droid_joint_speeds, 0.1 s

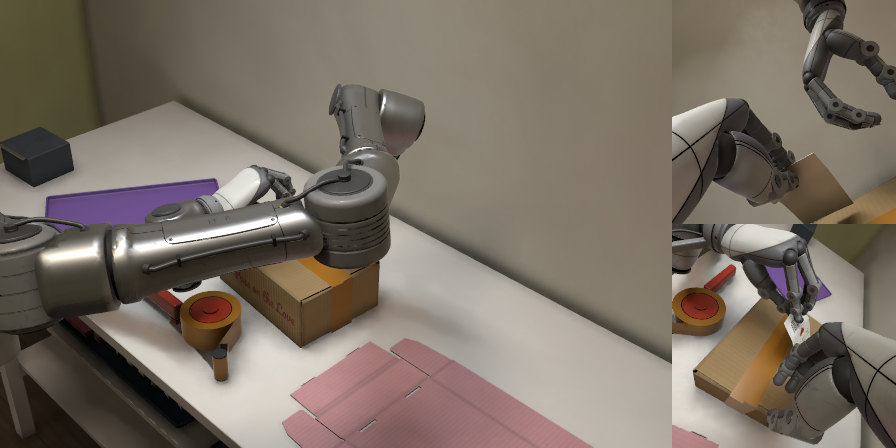R joints 84 53 -76 83 114 -70 -41, 691 -191 206, -8 -20 -98, 7 98 -21, 27, tips 15 29 134, 25 72 135, 6 73 135, -11 73 132. L joints 35 11 -55 99 -49 -65 74, 671 -54 201, 81 -7 -58, -58 6 -81, 0, tips 17 -43 134, 26 -54 136, 6 -56 134, -11 -49 130. Torso joints 725. Base. Camera -232 -1059 1046, 60 59 -55, 71 -71 1

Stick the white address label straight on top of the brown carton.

[0.02, -0.21, -0.01, -0.09, -0.08, 0.05, 0.11, 0.74, 0.000, 0.000, 0.000, 0.000, 0.000, 0.000, 0.000, 0.000, 0.000, 0.000, 0.000, 0.000, -0.19, -0.01, -0.10, -0.07, -0.24, 0.07, 0.18, 1.00, -0.010, 0.000, 0.000, 0.000, 0.000, 0.000, 0.000, 0.000, 0.000, 0.000, 0.000, 0.000, 0.000, 0.000, 0.000, 0.00]
